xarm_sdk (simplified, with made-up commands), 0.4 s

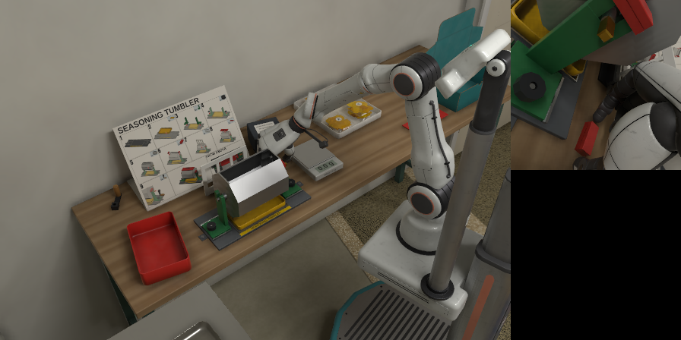R 623 56 24, 29 -14 -95, 43 90 0, 37, tips 22 26 177, 21 107 178, 9 62 105, -14 57 94, -30 56 84. Base. Camera -299 1076 1218, 53 -53 -66, -75 -66 -7
arm.set_servo_cartesian([623.2, 56.4, 23.6, 179.9, 19.0, 154.6])
arm.set_gripper_position(233)
arm.move_thumb(21.6, 25.9, 176.7)
arm.move_index(21.0, 107.2, 177.8)
arm.move_middle(8.9, 61.9, 105.3)
arm.move_ring(-13.9, 57.0, 93.8)
arm.move_little(-30.0, 55.7, 84.3)
base.move(0.0, 0.0, 0.0)

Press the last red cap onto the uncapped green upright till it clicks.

arm.set_servo_cartesian([622.8, 56.3, 19.9, 179.9, 19.0, 154.6])
arm.set_gripper_position(179)
arm.move_thumb(21.2, 30.0, 176.5)
arm.move_index(21.2, 103.9, 177.6)
arm.move_middle(8.4, 61.9, 105.4)
arm.move_ring(-14.4, 57.1, 93.7)
arm.move_little(-30.0, 55.7, 85.1)
